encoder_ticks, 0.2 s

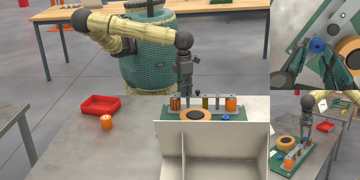R joints 127 26 62 99 -59 -78 -31, 725 -31 109, 1 -1 -100, 100 2 1, 31. Torso joints 461. Camera 1928 -448 754, -89 14 -44, 20 97 -10
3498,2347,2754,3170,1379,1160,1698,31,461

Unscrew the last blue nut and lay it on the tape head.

3459,2355,2799,3154,1356,1127,1404,21,460
